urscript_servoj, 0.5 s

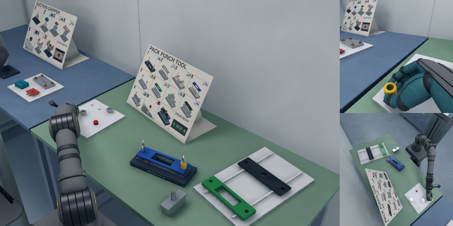R joints -61 55 -5 65 36 4 26, 399 606 27, -18 69 -70, 97 26 0, 17, tips 12 22 104, 21 52 106, 5 52 105. Torso joints 496. Base. Camera -319 -734 1013, 60 57 -56, 69 -73 -1
servoj([-1.0666, 0.9630, -0.0898, 1.1430, 0.6336, 0.0725, 0.4591])
rq_move(200)
set_thumb([0.012, 0.022, 0.104])
set_index([0.021, 0.052, 0.106])
set_middle([0.005, 0.052, 0.105])
set_torso([0.496])
set_base([0.000, 0.000, 0.0000])

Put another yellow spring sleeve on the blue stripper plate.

servoj([-1.0990, 0.7676, -0.2062, 1.3113, 0.6132, 0.2138, 0.4890])
rq_move(247)
set_thumb([0.014, 0.031, 0.102])
set_index([0.019, 0.047, 0.104])
set_middle([0.005, 0.050, 0.104])
set_base([0.000, 0.000, -0.0001])
